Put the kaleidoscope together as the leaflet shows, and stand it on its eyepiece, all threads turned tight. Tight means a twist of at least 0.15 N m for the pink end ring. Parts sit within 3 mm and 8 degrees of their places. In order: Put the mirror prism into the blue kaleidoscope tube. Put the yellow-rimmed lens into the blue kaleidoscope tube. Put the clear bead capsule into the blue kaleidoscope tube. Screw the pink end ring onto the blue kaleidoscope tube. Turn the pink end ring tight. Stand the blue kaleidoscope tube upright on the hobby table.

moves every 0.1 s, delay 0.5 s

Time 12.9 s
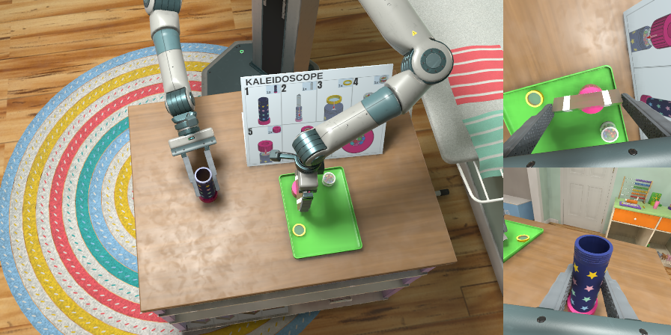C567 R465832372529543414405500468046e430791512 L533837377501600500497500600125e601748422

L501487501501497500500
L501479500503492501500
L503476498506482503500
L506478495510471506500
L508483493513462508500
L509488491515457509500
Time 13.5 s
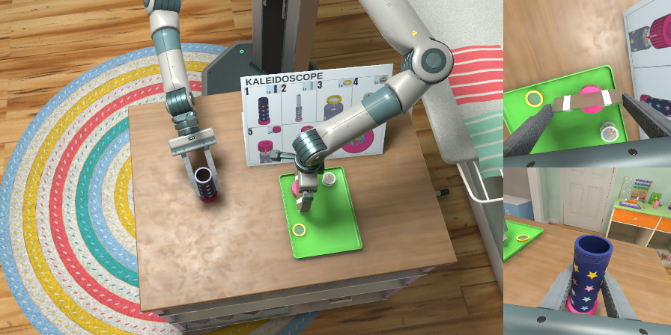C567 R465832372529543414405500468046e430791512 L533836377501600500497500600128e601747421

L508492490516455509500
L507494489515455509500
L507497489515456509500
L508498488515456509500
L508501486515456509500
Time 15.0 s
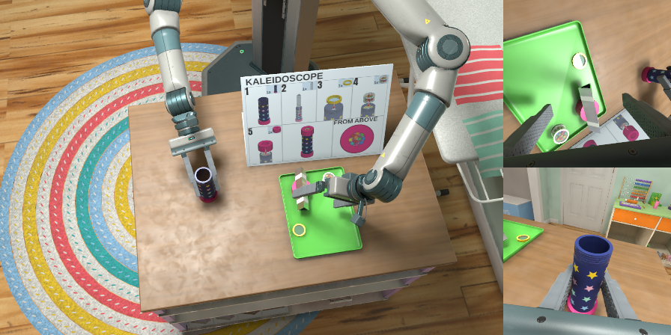C567 R465832372529543414405500468046e430791512 L540829365450585516413450499128e609741425

L490517502500500500460
L487522501499500500460
L485526501499500500466
L485526501
L488521501
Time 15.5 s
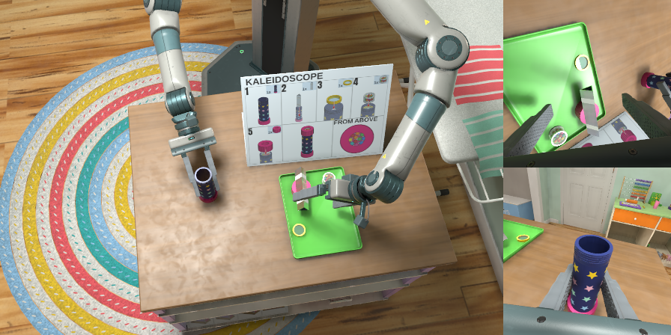C567 R465832372529543414405500468046e430791512 L540830365450585516413450497098e608743425

L492514501
L496507501
L498503501
hold
hold
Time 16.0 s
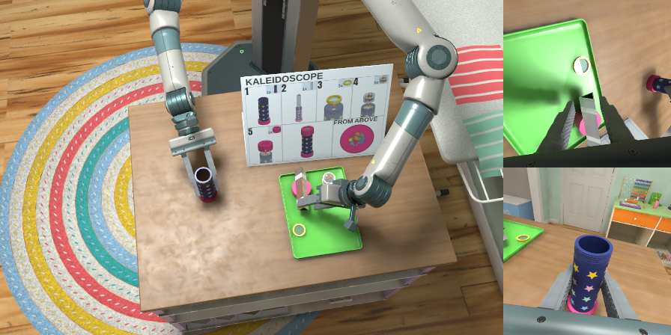C567 R465832372529543414405500468046e430791512 L535839365450585516413450497046e603752425

hold
L500500501500500500460
L500500501500500500460
L500500501500500500472
hold
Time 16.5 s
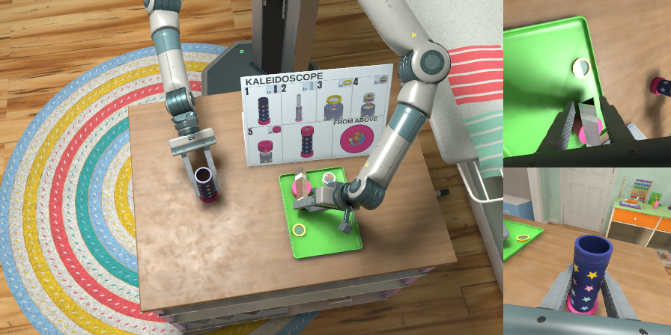C567 R465832372529543414405500468046e430791512 L533842365450585516413450497046e602753425

L499494502
L498482502e505492500
L493465502496502502500
L485447503491506504500
L475437504482511509500
L465436505473516513500
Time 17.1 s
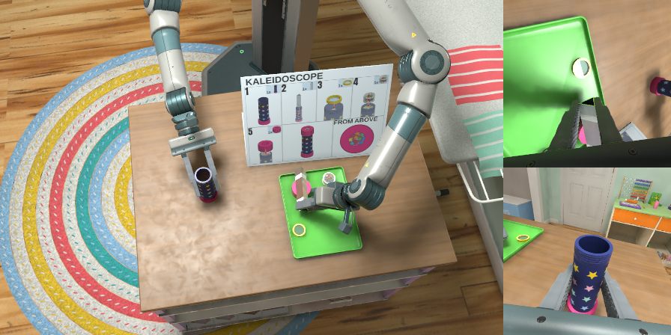C567 R465832372529543414405500468046e430791512 L533842365450585516413450497027e602753425

L461443507469518516500e522433501
L461453507469518516500
L464461506470517515500
L465467505472517514500
L467470505472516514500
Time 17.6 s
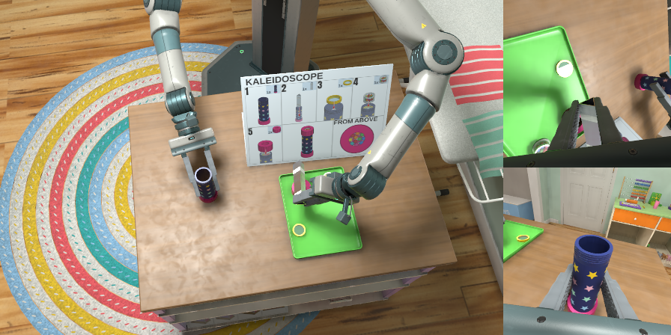C567 R465832372529542414405500468046e430790512 L526822365445584506418445515027e610738426

L468472505472516513500
L469474505472515513500
L468475507472515513500
L466476508473515513500
L461474510470517514500
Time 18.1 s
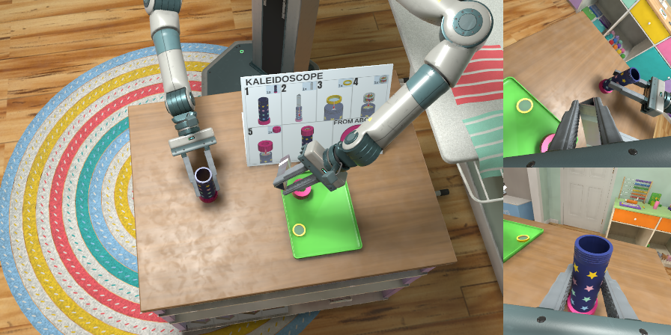C567 R465832372529542414405500468046e430791512 L512806367430571490437445554027e613715424

L454470512466519516500e502551508
L445466515462521518500e496569509
L439466518461521519500
L434469519467519516500
L431476520476514511500
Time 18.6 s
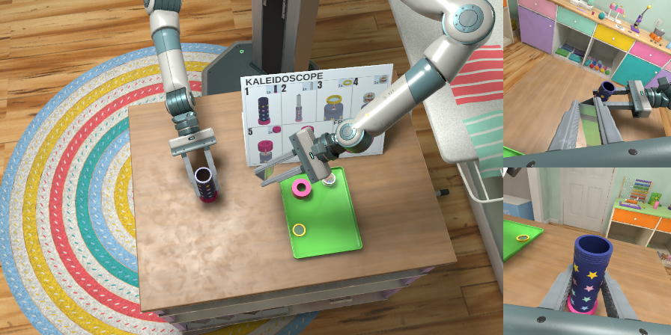C567 R465832372529542414405500468046e430791512 L497794370414548483464466587027e613718425

L441485517486508507500
L457496513
L477503508
L490504504
hold
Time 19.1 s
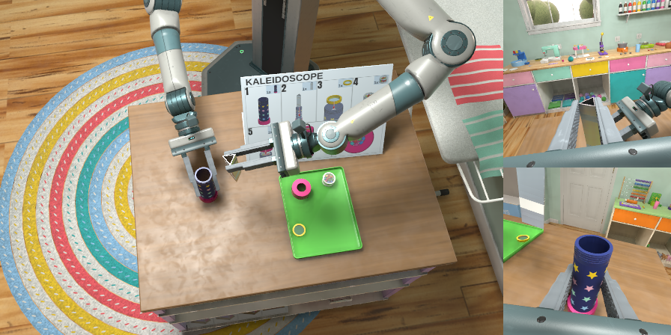C567 R465832372529543414405500468046e430790512 L472781377402520492494508599027e607746426

hold
hold
hold
hold
L500500502e500494497
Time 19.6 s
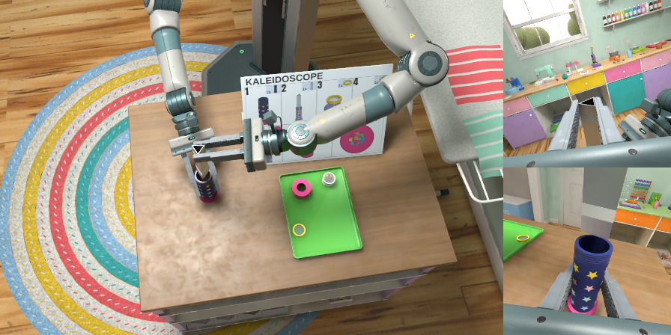C567 R465832372529543414405500468046e430790512 L460780380402517494497514599027e600752423

Le500489494
Le500484492
Le500482492
Le499482492
Le499483492
Le498484492
Le498483492
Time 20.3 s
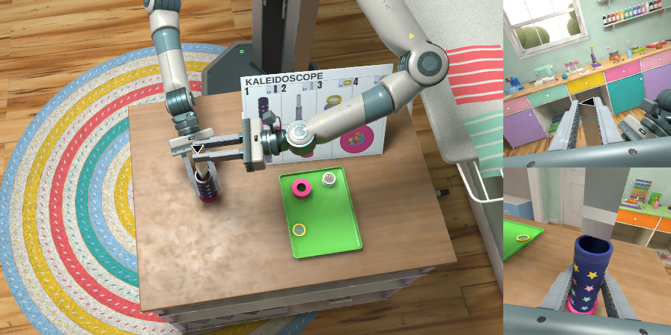C567 R465832372529543414405500468046e430791512 L460781380402517494497513599027e600750422

hold
Le497485493
Le497485493
Le496483492
Le496485493
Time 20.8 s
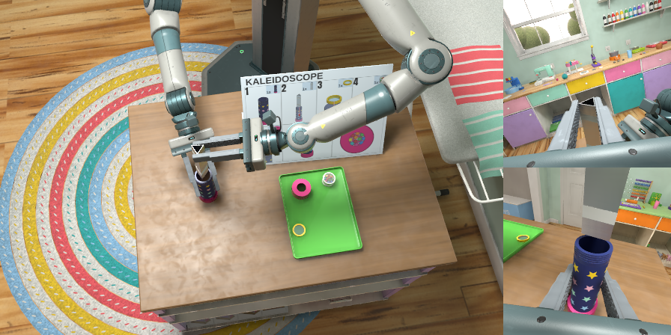C567 R465832372529543414405500468046e430791512 L460781380402517494497513599027e599743418

Le496484493
Le495485493
Le496486494
hold
Le498492497
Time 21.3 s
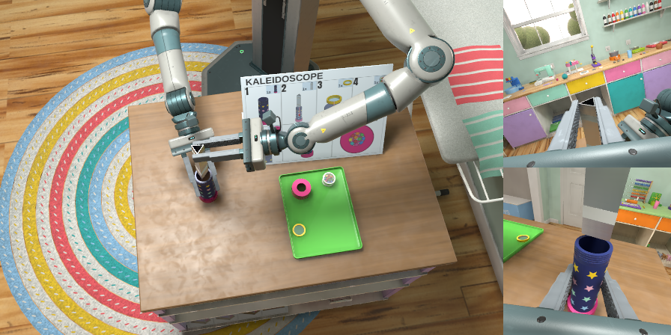C567 R465832372529543414405500468046e430791512 L460781380402517494496513599027e598737416

hold
hold
hold
hold
L500505501499500500500
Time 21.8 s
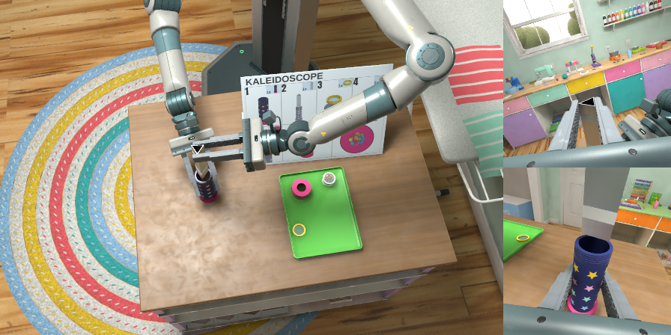C567 R465832372529543414405500468046e430791512 L460781380402517494497513599027e597732413

L501509502498500499500
L500512502
L500510502
L500507502
L500504503
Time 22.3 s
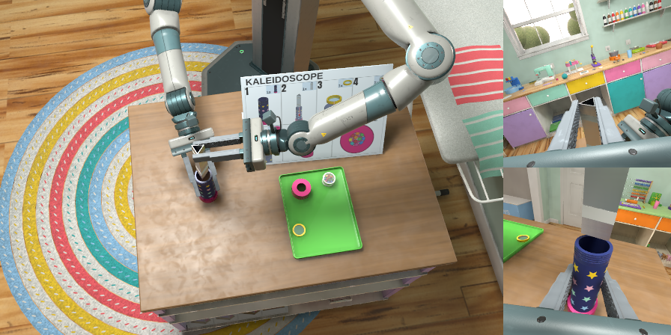C567 R465832372529543414405500468046e430790512 L460781380402517494497514599027e596731413

L500502504
L499501503501500500500
L500502499504500500500
L500504494508500500500
L500508491510500501500
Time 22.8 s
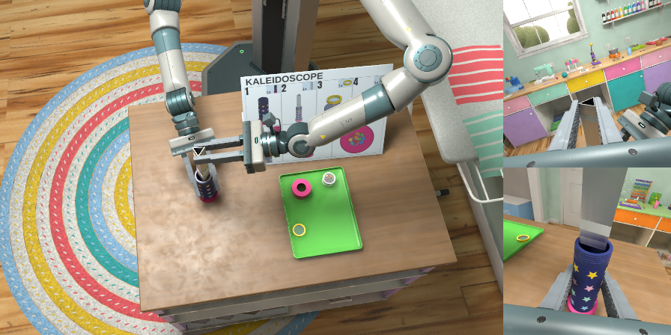C567 R465832372529543414405500468046e430790512 L461784380402518494497515599027e596733413

L500512490511500500500
L500519492508500500500
L501526496
L500534499
L500539500
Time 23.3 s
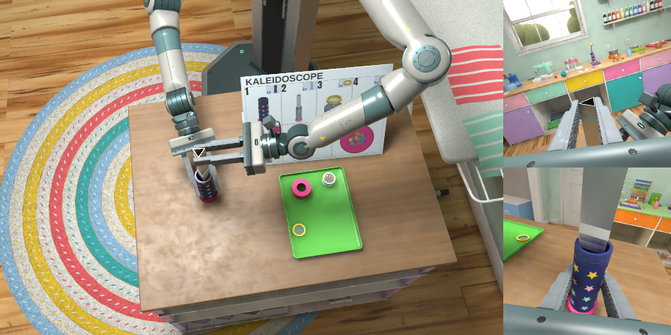C567 R465832372529542414405500468046e430790512 L461786379402518495497508600027e594733412

L500539501e487521499
L500536501499499500500e488518499
L501530501
L500524501
L500515501
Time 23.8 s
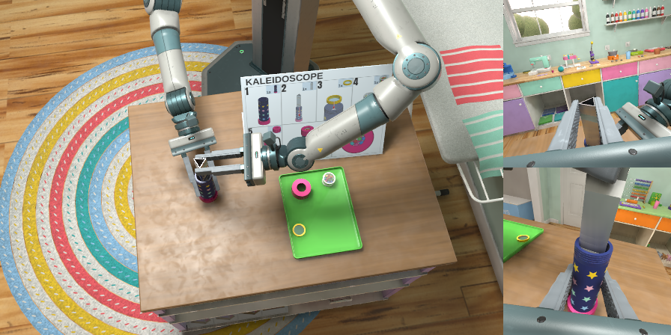C567 R465832372529543414405500468046e430790512 L461797376402518497497500600027e590739411

hold
hold
hold
L500500500500500500525
hold
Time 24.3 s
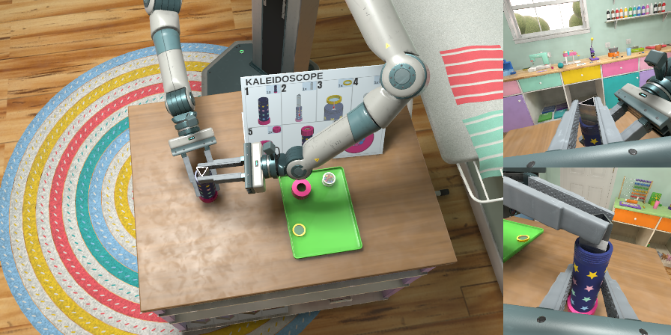C567 R465832372529543414405500468046e430791512 L461809376402517496496501600027e586745411

hold
hold
L502500502
L510495501
L523491498500500498500
L541491491500500490500
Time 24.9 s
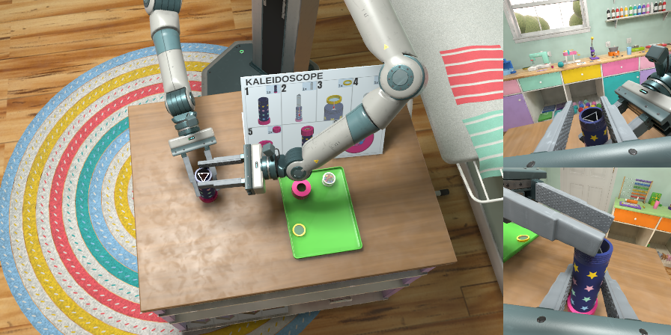C567 R465832372529543414405500468046e430791512 L461809376402517496496501600052e585745411

L555495486500501481500
L557502482501501476500
L550507483501500475500
L543511484501500475500
L539512485501500475500
